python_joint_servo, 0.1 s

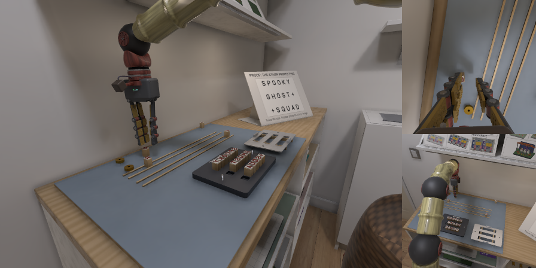R joints -34 33 17 60 0 71 86, 632 402 74, -2 -2 -100, -79 -62 2, 28. Torso joints 91. Camera 68 533 261, 83 -47 -31, -50 -86 -3
arm.servo_j([-0.589, 0.572, 0.304, 1.048, -0.004, 1.231, 1.497])
arm.gripper.move(0.028)
torso.move(0.091)

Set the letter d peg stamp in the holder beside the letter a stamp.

arm.servo_j([-0.589, 0.626, 0.283, 0.990, -0.007, 1.239, 1.474])
